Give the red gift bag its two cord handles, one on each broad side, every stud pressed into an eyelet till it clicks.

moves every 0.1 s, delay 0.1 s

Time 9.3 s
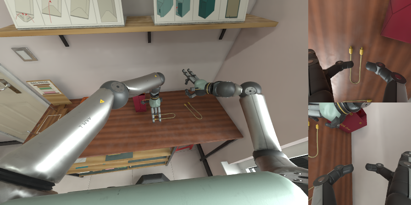C549 R549610375445550567490417555026t500477629i523600631m500521630r477600631e611613269 L500664366500600493487507599027t500523629i523398629m500479630r477398629e464564311

hold
hold
R499498497 L498497495
hold
hold
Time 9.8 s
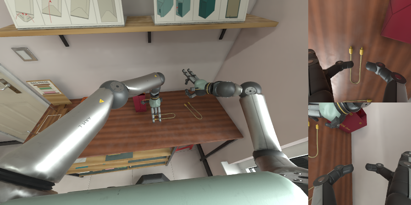C549 R549610375445550567490417555026t500477629i523600631m500521630r477600631e611613269 L500664366500600493487507599027t500523629i523398629m500479630r477398629e463564312

L498499498500500499500
hold
R499499499 L498499498
R496499500500499500500 L496499497500499500500 B500500498
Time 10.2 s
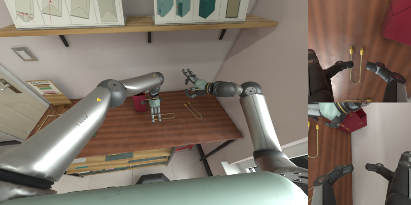C549 R549610375445550567490417555026t500477629i523600631m500521630r477600631e611613269 L500663366501600493487507599027t500523629i523398629m500479630r477398629e461563312

R491499501 L491499497 B500500494
R486498502500498500500 L486499498500498500500 B500500489
R482498503500497500500 L483499498501497500500 B500500485
R480499504500496500500 L481499497500496500500 B500500483
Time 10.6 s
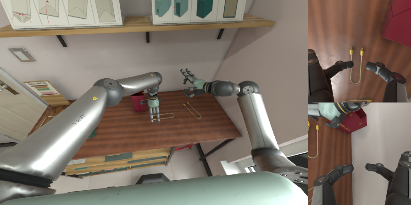C549 R546610376444550566489417555026t500477629i523600631m500521630r477600631e610613271 L497664366501600493485507599027t500523629i523398629m500479630r477398629e458563313

R478500505500496500500 L479499497500496500500 B500500481
R477499505500496500500 L479499497500496500500 B500500480
R478498503500496500500 L479499497500496500500 B500500481
R480499502500497500500 L481499496500497500500 B500500483
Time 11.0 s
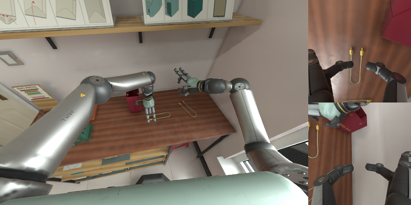C549 R537610379440550562486417554026t500477629i523600631m500521630r477600631e606613277 L489664365501600493480507598027t500523629i523398629m500479630r477398629e447562315

R483499502501498500500 L484499496500497500500 B500500486
R488499501500498500500 L488499497 B500500490
R493498500 L493499498500499500500 B500500494
hold
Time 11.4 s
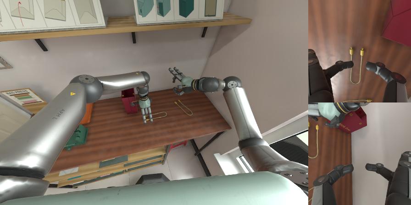C549 R530610380438550560484417553026t500477629i523600631m500521630r477600631e602613281 L483664364502600493475507597027t500523629i523398629m500479630r477398629e440561315

hold
hold
L499507500499500499500
L498517501497499499500
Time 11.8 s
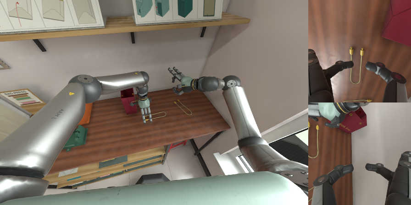C549 R530609380438551559484417554026t500477629i523600631m500521630r477600631e602613282 L482664364502600493475507597027t500523629i523398629m500479630r477398629e439561315

L498525502496499499500
L499527502496499499500
L499521501
L499512499
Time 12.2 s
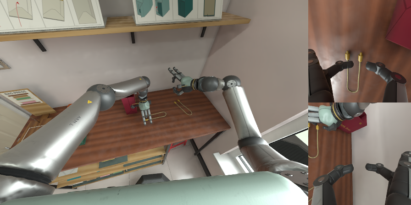C549 R530610380438551559484417554026t500477629i523600631m500521630r477600631e602613281 L482675366503599487474514596027t500523629i523398629m500479630r477398629e450570313

L498505498
L498501497
hold
hold
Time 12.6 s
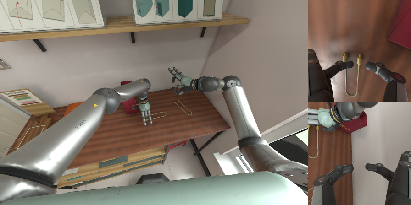C549 R530609380438551559484417554026t500477629i523600631m500521630r477600631e602613282 L482677366503599487474513596027t500523629i523398629m500479630r477398629e454573312

L500501498
L500504499
L500507498
L500508497
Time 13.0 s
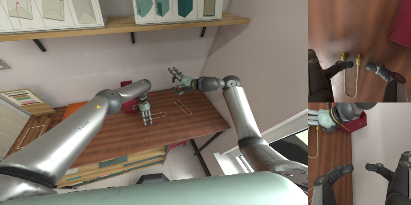C549 R530609380438551559484417554026t500477629i523600631m500521630r477600631e602613281 L482679367503599487474513596027t500523629i523398629m500479630r477398629e456574311

L499507497
L499505497
hold
hold
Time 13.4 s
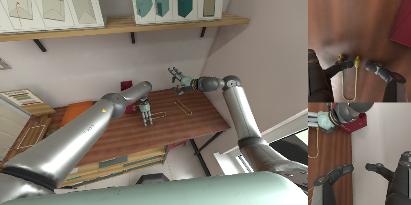C549 R530609380438551560484417553026t500477629i523600631m500521630r477600631e602613282 L482681367503599488474513596025t500522627i523398629m500479630r477398629e459577310

L499502496t500502502
L499499496
L499491495t500503503
L499481495501501503500
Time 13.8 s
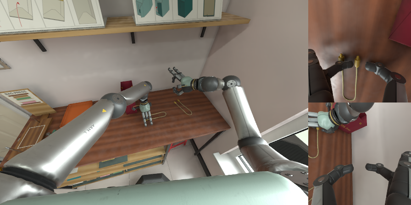C549 R530610380438551559484417554026t500477629i523600631m500521630r477600631e602613282 L482681367503599488474513596026t500522628i523398629m500479630r477398629e459577310

L498472495503501509500t500501501
L498471493504501509500
L498476493503500499500t500499499
L497482495502499492500
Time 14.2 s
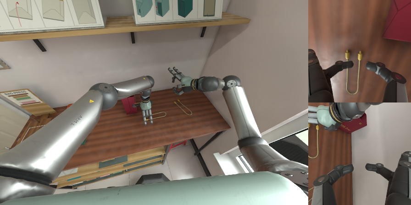C549 R530609380437551559484417554026t500477629i523600631m500521630r477600631e602613282 L482670365494600492474506596028t500524630i523398629m500479630r477398629e452568313

L497490497501499493500
L499497498
hold
hold
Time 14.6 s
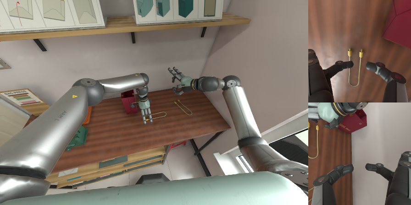C549 R530609380438551559484417554026t500477629i523600631m500521630r477600631e603613281 L482667365502600493474507596027t500523629i523398629m500479630r477398629e441564315

hold
hold
L498500499
hold
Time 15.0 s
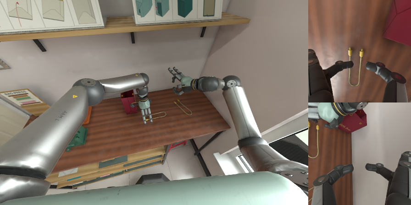C549 R530609380438551559484417554026t500477629i523600631m500521630r477600631e602613281 L482667365502600493474507596027t500523629i523398629m500479630r477398629e441564315

hold
hold
L499508500499500500500
L499519501497500499500
L500527501496499499500
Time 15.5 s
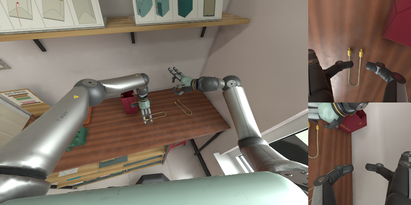C549 R530609380438551559484417554026t500477629i523600631m500521630r477600631e602613282 L482669365502600493474508596027t500523629i523398629m500479630r477398629e443566315

L500528501497499499500
L500523500e536524488
L499513499e520515492
Le509507497
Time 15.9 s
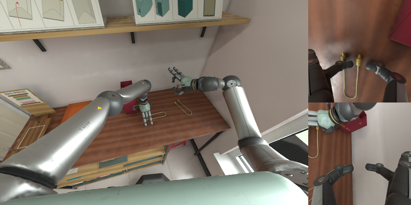C549 R530610380438551559484417554026t500477629i523600631m500521630r477600631e602613281 L483680366504599487473513595027t500523629i523398629m500479630r477398629e457576310

L498502496500500500500e504504498
Le502502499
Lt500502502
hold
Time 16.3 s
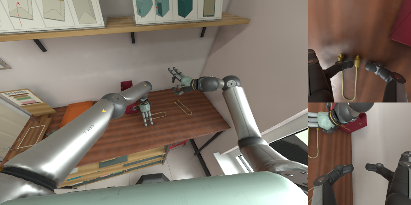C549 R530610380438551559484417554026t500477629i523600631m500521630r477600631e602613282 L483681367503599488473512596025t500522627i523398629m500479630r477398629e459577310

Lt500501502m500502500
L499501496t500497502m500505500
L500501496
Lt500497501m500505500
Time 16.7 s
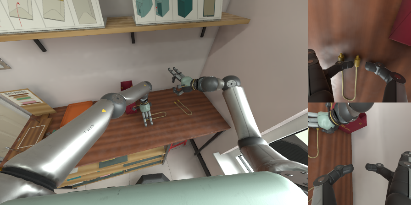C549 R530609380438551559484417554026t500477629i523600631m500521630r477600631e602613282 L483681367503599488473512596024t500521628i523398629m500480630r477398629e459577310

Lt500497501m500505500
hold
Lt500498501m500504501
Lt500497501m500504501
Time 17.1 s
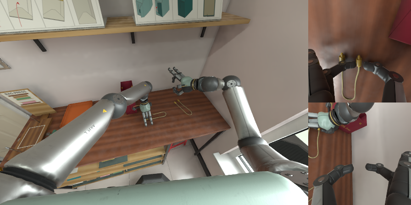C549 R530609380438551559484417554026t500477629i523600631m500521630r477600631e602613282 L483681367503599488473512596014t500517628i523398629m500486630r477398629e460577310

Lm500505500
Lt500497501m500502500
Lt500501500m500502499
Lt500499499i500502502m500505497r500502502
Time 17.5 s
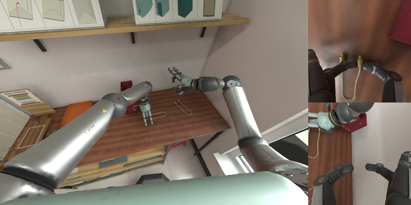C549 R530609380438551559484417554026t500477629i523600631m500521630r477600631e602613282 L483681368503599488473512596009t500515629i523398629m500489631r477398629e460577310

L499501495i500506505r500506505
L499498495t500498499i500508506m500506497r500508506
L499495495i500507506m500505498r500507506
L498492496t500497499i500506505r500506505
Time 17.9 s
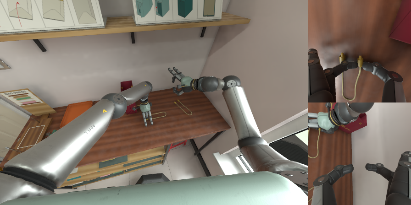C549 R530610380438551559484417554026t500477629i523600631m500521630r477600631e602613282 L483681367503599488473513596008t500516628i523403634m500490630r477403634e460577310

L497488497i500507505r500507505
L498486497i500504503r500504503
L499487497
L498491497
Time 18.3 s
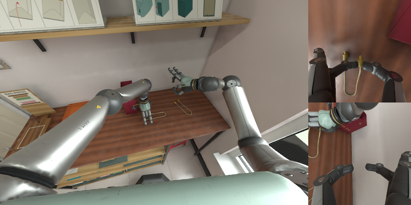C549 R530609380438551559484417554026t500477629i523600631m500521630r477600631e602613281 L483677367503599488473512596008t500515628i523411640m500490630r477411640e456573311

hold
hold
L499499497
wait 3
L499499496
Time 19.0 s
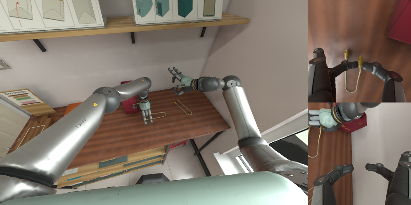C549 R530609380438551559484417554026t500477629i523600631m500521630r477600631e602613281 L483675367503599488473513595008t500515628i523410639m500490630r477410639e454572312

hold
L498498497
hold
hold
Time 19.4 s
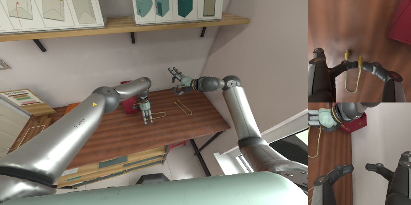C549 R530609380438551559484417554026t500477629i523600631m500521630r477600631e602613281 L483675367503599488473513595008t500515628i523410639m500490630r477410639e454572312

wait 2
Re514489501
Re526478500
R499498499e529472500
Re526472501
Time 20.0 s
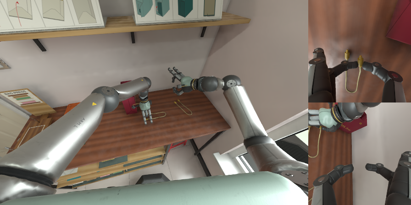C549 R530609380438551559484417554026t500477629i523600631m500521630r477600631e608608281 L483675366503599488473513595008t500515628i523410639m500490630r477410639e453571312

Re523472501
Re521471502
Re518472502
Re515473503
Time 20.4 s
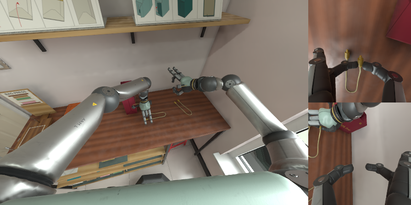C549 R529610380438551560484417554026t500477629i523600631m500521630r477600631e619596281 L483675367503599488473513595008t500515628i523410639m500490630r477410639e453572312

Re513474503
Re511474503
Re508476504
Re507476504
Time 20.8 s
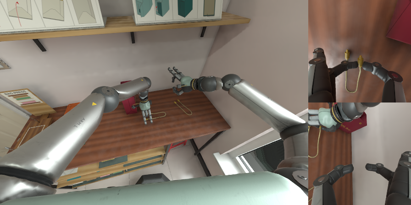C549 R530609380438551560484417554026t500477629i523600631m500521630r477600631e625584282 L483675367503599488473513595008t500515628i523410639m500490630r477410639e453571312

Re506478504
R498498498e504480504
Re503481504
hold
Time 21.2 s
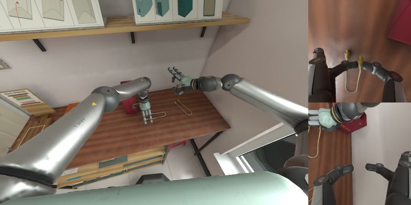C549 R529609380438551560484417554026t500477629i523600631m500521630r477600631e628574283 L483675366503599488473513595008t500515628i523410639m500490630r477410639e453571312

hold
hold
hold
R499499499 L499488496503498499500t500495498i500498499m500507497r500498499
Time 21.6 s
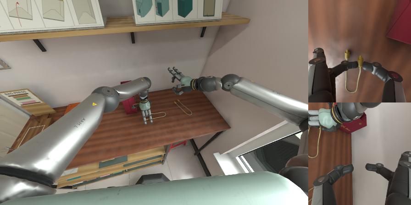C549 R530609380438551560484417554026t500477629i523600631m500521630r477600631e628571283 L483675367503599488473513595008t500515628i523410639m500490630r477410639e453572312

L499474494506496497500t500490494i500497498m500515491r500497498
L499459495509494496500t500485490i500498499m500523484r500498499
L500451495511493495500t500484489i500501500m500524482r500501500
L502446494513492494500t500484489i500502501m500525482r500502501
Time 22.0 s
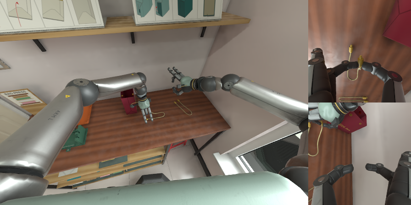C549 R529609380438551559484417554026t500477629i523600631m500521630r477600631e629571283 L483663365508600498467504594005t500514628i523408638m500491630r477408638e435565315

L503445494513492494500t500484490i500503502r500503502
L503446493512492494500i500506504r500506504
L502445494513492494500
L501448494512492495500i500504502r500504502
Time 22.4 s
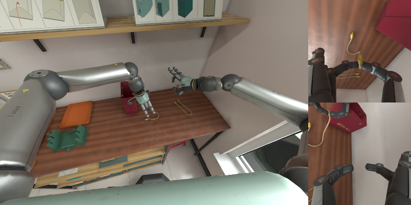C549 R530609380438551560484417554026t500477629i523600631m500521630r477600631e629571283 L485639364515597519455489589005t500514628i523413641m500491630r477413641e414554312

L501446494512492495500
L501448494512492494500
L501448494513491494500i500503501r500503501
L496449493512490494500e486475490
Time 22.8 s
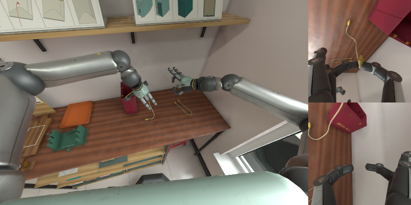C549 R530609380438551560484417554026t500477629i523600631m500521630r477600631e629571283 L485617362520590539443478579005t500514628i523416642m500491630r477416642e404546308

L491449492511489493500i500504502r500504502e484467486
L483457491509487492500i500504502r500504502e480467482
L476466490507485491500e477479481
L469475490504484490500e473491480
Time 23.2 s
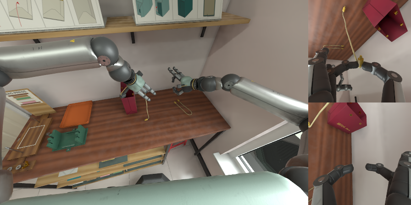C549 R530609380438551560484417554026t500477629i523600631m500521630r477600631e628571284 L480597360520580556427474563005t500514628i523420644m500491630r477420644e397533302

L464482490502484490500e471494477
L461489490500485490500e469493473
L459494489498485489500e467499470
L457496489498485489500e469506470
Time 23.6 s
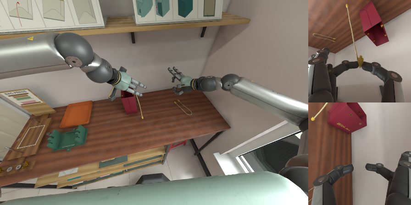C549 R530609380438551560484417554026t500477629i523600631m500521630r477600631e629571283 L465590356518576563411485544005t500514628i523421645m500491630r477421645e384529292

L456499489497484489500
L457498490497485489500
L457499490497485490500
L457499490498485490500
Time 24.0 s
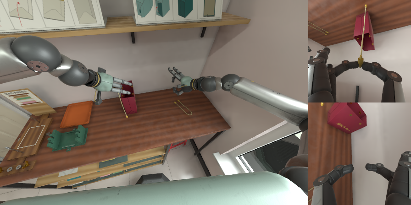C549 R530609380438551560484417554026t500477629i523600631m500521630r477600631e629571284 L447589352516576563402502522005t500514628i523421645m500491630r477421645e370533278

L457499489498485489500
L457498489497485489500
L458498490497485490500
L460498491498484490500
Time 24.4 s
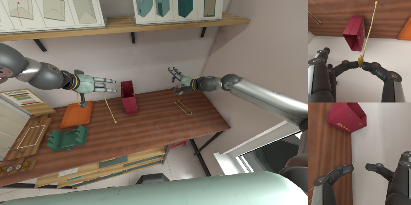C549 R530609380438551560484417554026t500477629i523600631m500521630r477600631e629571284 L428589348514576564402519499005t500514628i523421645m500491630r477421645e360539262

L461499493498484489500
L464500496498484489500
L467501498499485490500
L471502502500485490500
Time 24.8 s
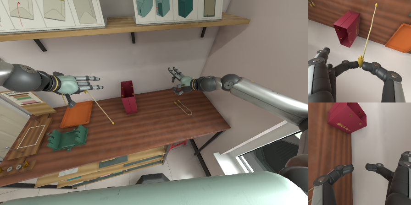C549 R530609381438551560484417554026t500477629i523600631m500521630r477600631e629571284 L412589347511576564409534476005t500514628i523421645m500491630r477421645e355544248

L474502505500484490500
L479503508500484490500
L482504511501484490500
L485505514502484490500
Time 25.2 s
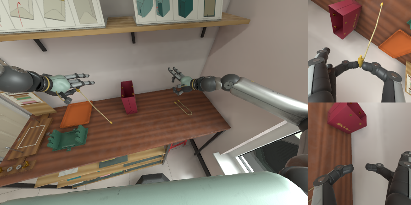C549 R530609381438551560484417554026t500477629i523600631m500521630r477600631e629571284 L401590350507574566423547456005t500514628i523421645m500491630r477421645e354547243

R499500499 L487505516502484490500
R491503504500498501500 L489505516502484490500
R480508511500497502500e485508518 L490506517502483490500
R468513518500496503500e476514526 L492510520503484491500
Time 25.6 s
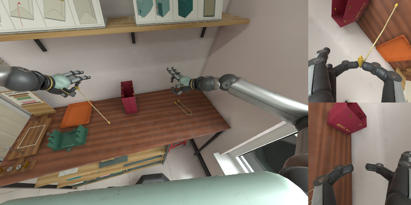C549 R527611382436550558484417553026t500477629i523600631m500521630r477600631e628572286 L395593357502572569445558441005t500514628i523421645m500491630r477421645e354548245

R460516523501496504500e469518530 L495515524503485491500
R456518524501495505500e464519531 L501524528503485490500e506501524
R455516525501495505500 L508530531504486490500
R456516524500495505500 L514533532505488492500
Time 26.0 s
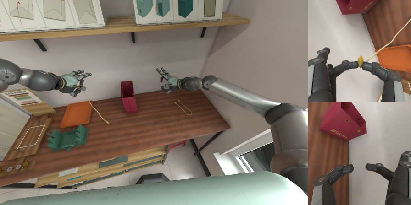C549 R510618392429546554485416552026t500477629i523600631m500521630r477600631e616579297 L394602369496570572469567433005t500514628i523422645m500491630r477422645e356548252

R456517523500495504500 L517537532505490493500
R457516523501495504500 L518537532505491493500
R457515523501495505500 L518536531505491494500
R459516521500495505500 L518536531505491494500e520517536
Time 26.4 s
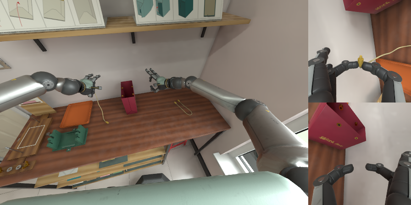C549 R490625403422541548486415551026t500477629i523600631m500521630r477600631e597585308 L401618383492566575487574434005t500514628i523422645m500491630r477422645e361553266

R460516518500496504500 L520536531505491494500e524518537
R462517513501496504500 L523533528504492494500
R465517507501495505500 L527528523503494496500
R471516501500496504500 L530519516502497498500
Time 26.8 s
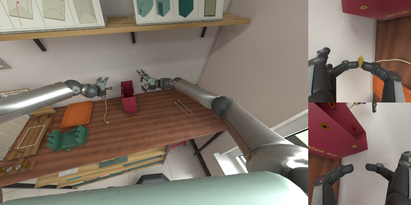C549 R472633410416535542488414549026t500477629i523600631m500521630r477600631e575588315 L409633396488563577502578437005t500514628i523422645m500491630r477422645e371561280

R476514496500497502500 L531511510502499499500
R483510494500499501500 L526506505
R490506495 L519503502500500500500e514504513
R497502497 L510501501e509500509
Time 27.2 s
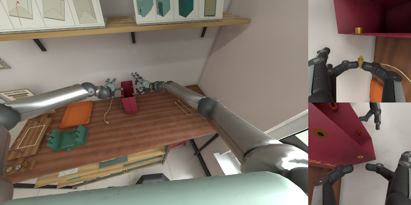C549 R462638410413532538489413549026t500477629i523600631m500521630r477600631e561590316 L421638400487561578505579439005t500514628i523422645m500491630r477422645e379567289

L505499500
hold
hold
hold
